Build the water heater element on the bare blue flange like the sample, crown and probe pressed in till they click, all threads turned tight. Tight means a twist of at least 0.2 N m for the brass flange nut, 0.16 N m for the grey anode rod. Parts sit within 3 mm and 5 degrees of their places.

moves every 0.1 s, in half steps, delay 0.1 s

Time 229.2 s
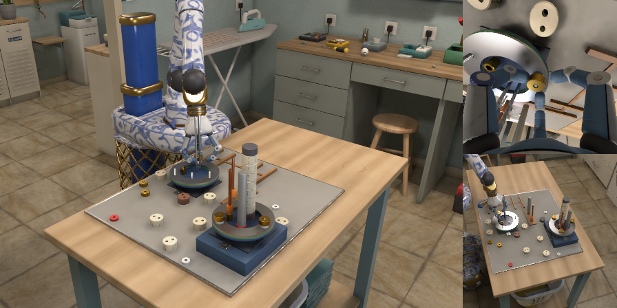C526 R476660563508597479580506560039t500469634i522513633m477513633e463540633

R477502533t500507498
R472500505t500506498
R477500475t500502499
R489500457t500499500
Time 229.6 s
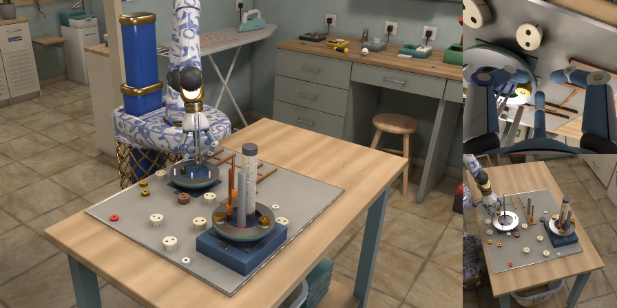C526 R472660567509597479580506560035t500475632i522513633m477513633e461540634

R511500459
R524500468m499497500e524510481
R529500496m500496499
R525500523m500499500
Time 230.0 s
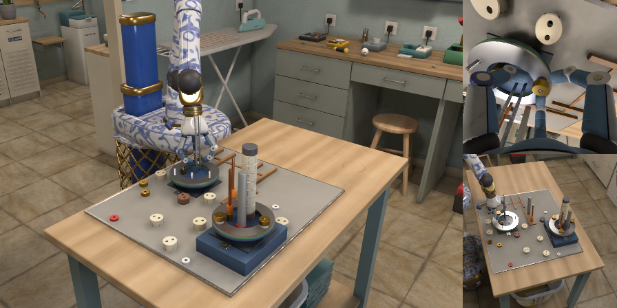C526 R475660560508598479580506560036t500474633i522513633m478514633e465541630

R506500539m500499500
R490500546
R477500533t500506498
R472500505t500506498
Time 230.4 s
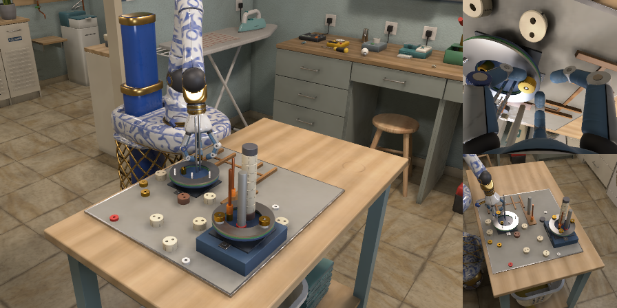C526 R475660567509597479580506560037t500472633i522513633m477513633e462539636

R477500475t500502500
R491500461
R510498466t500499500
R519496477m499497500
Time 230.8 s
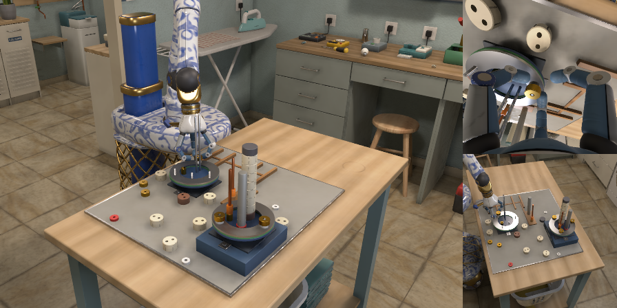C526 R471660564509597479580506560036t500475633i522513633m479517633e462540633

R515498492m499496500
hold
Rm500499500
hold
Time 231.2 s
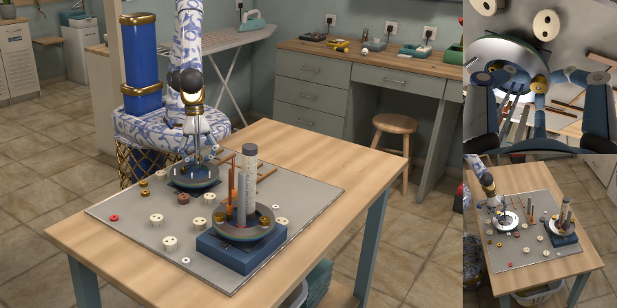C526 R474660561508597479580506560036t500474632i522513633m477513633e464541631

R500498500500496500500i499499499m501500499
R500498500502480501500t500501500i499499500m501500500
R501498498505462504500
R501498498503446505500
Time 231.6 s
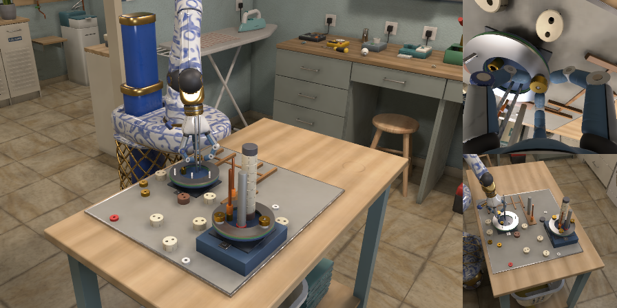C526 R474660561510598482570506571034t500475632i522512633m478513633e463541630

R500498500503438505500
R500498500503444503500
R500498497503454500500
R500500500500474500500
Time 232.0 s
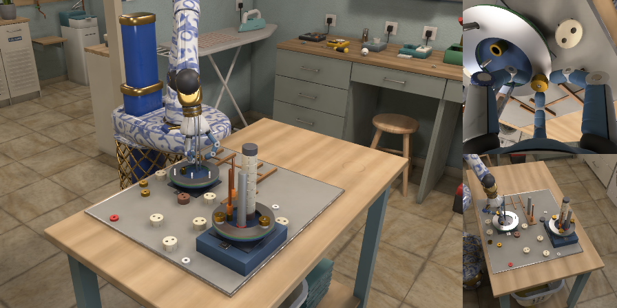C526 R474659561513598489535506593034t500475632i521512633m478513633e461542627

hold
R500500500500498500500
hold
hold
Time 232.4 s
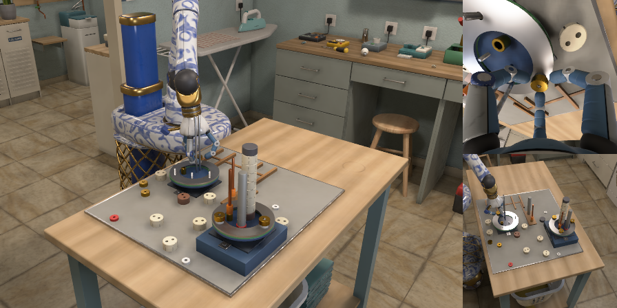C526 R474659561514598489531506595034t500475632i521512633m478513633e461542627

Rt500502500i497498500m503498500
Rt500508500i492496500m508496500
Rt500503500i498499499m503498499
Rt500504498i493496496m507496496
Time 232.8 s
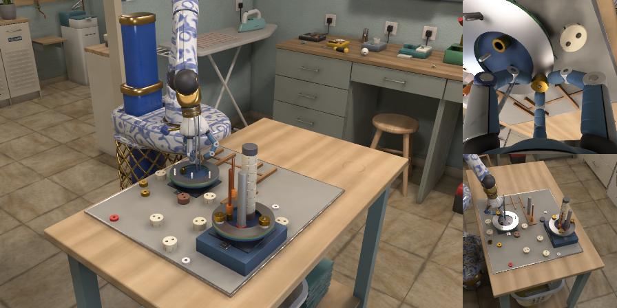C526 R474659561514598489531506595025t500480633i518510633m482510633e461542627

Rt500508494i486492489m512493490
Rt500514490i481489484m518490485
R500498500500504500500t500510494i485491489m512493491
R500496500500520500500i487491491
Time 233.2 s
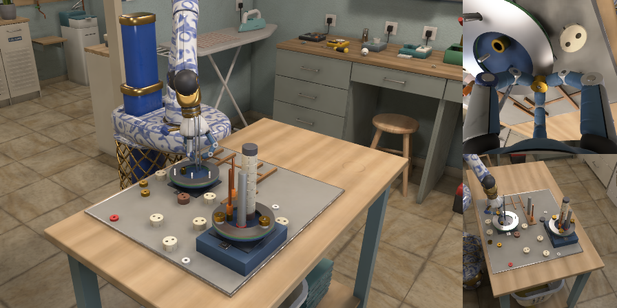C526 R474660561514598489532506595019t500481631i515510630m486509630e461542627

R500496500500536500500
R500496500500542500500
R500498500500544500500
R500498500500544500500
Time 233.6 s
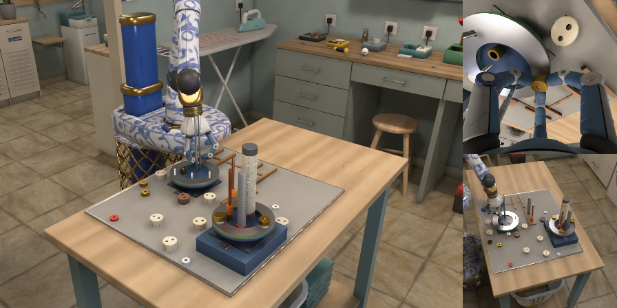C526 R474660561510598486558506581019t500481631i515509631m486509630e463542629

R500498500500544500500
R500498500500544500500
R499498502500546500500
R499498502500546500500
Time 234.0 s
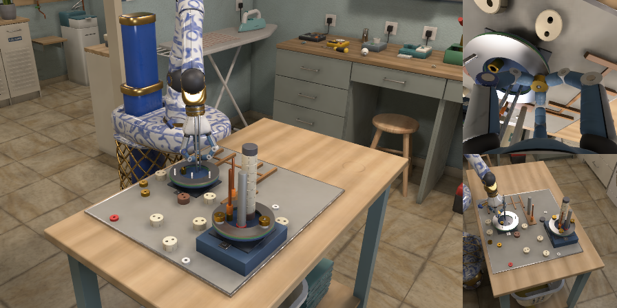C526 R474660561506598483580506560019t500481631i515509631m486509630e464542630

R499498502500544500500i487492491m511491492e523500506
R499498502502544501500
R499498502502544501500t500511492i485491489m513490489
R499498502499544502500i486491490m512491490
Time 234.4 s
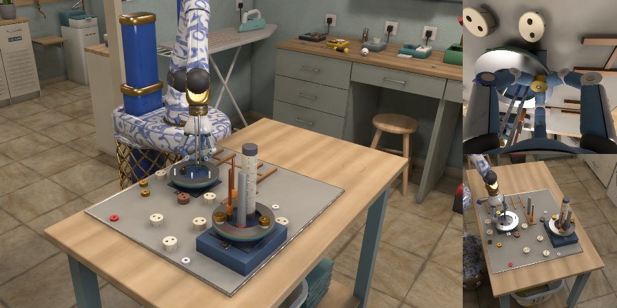C526 R474660561499599483596506526019t500481631i515509631m486509630e470542631

R499498502499542502500i486490489m513490489
R499496502500526500500t500513491i484489488m515489487
Rt500515489i482488485m517488484
hold
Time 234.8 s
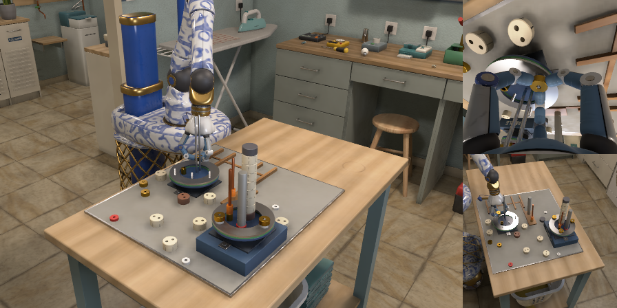C526 R474660561495598483600506507019t500481631i514509631m486508630e472542631

R499498502500500500500
Rt500511493i486491490m514490489
R499496502500494500500t500504498i495496497m505496497
R499498502500486500500t500499500i500500501m500500501
R499498502500476500500t500499500i501500500m499501500
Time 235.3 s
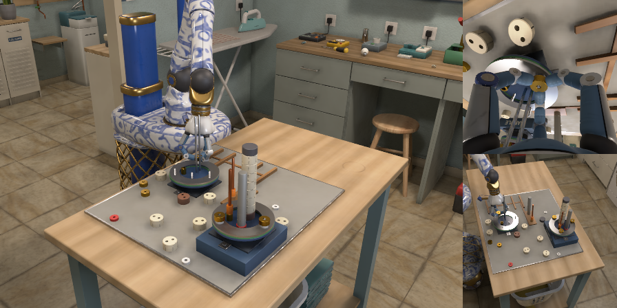C526 R474660561496598483599506511020t500480632i515510631m485508631e472542631

R499498502501464498500t500498499i501500499m499501499
R500500500501442498500i501500499m499501499
R500500500500422500500i501500499
R500500500498414499500t500499500
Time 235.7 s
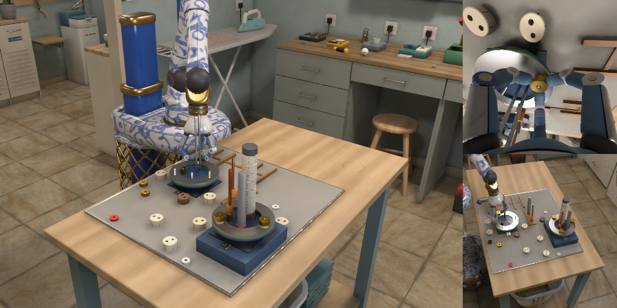C526 R474659561502599483590506543024t500478631i516511631m483510631e468542630

R500498500500412497500
R498498499501414498500t500500501
R498500499500418500500i501500500
R500500500498448499500i501500501
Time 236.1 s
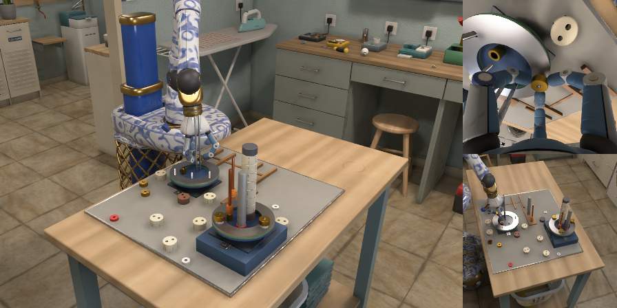C526 R474659561512598487546506589025t500478632i517511631m483510631e462542628

hold
R500500500500498500500
R500500500m499501500
Rt500503501i499498501m500500502
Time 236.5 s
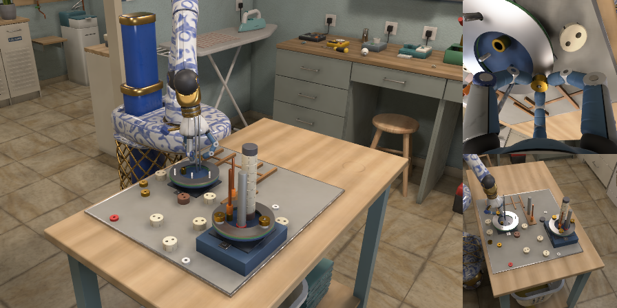C526 R474659561514598489531506595025t500478632i518511632m483510631e461542627

Rt500505501i497497501m502499502
hold
Rt500499499i501500500m504498500
Rt500503497i496497497m504498497
Rt500511493i487492490m513493490
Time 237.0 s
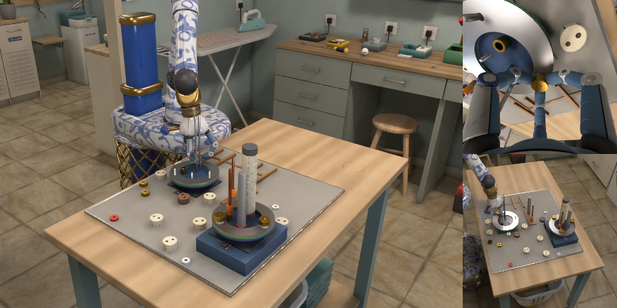C526 R474659561514598489532506595023t500480633i517510633m484509633e461542627

Rt500515492i482490487m516491487
Rt500513492
R500498500500502500500m515491489
R502498501500518500500t500514491i482489487m517490487
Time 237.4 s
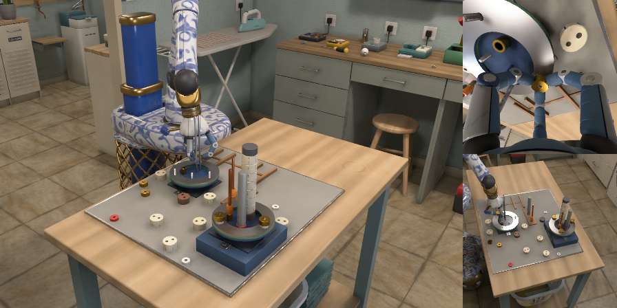C526 R474660561514598489532506595019t500482632i515509631m486508631e461542627

R502498501500536500500i483489487m516491487
R500498503500544500500t500513492i483489488m516491488
R500498503500546500500t500515490i481488485m518490485
R500498503500546500500t500517488i479487483m520489483
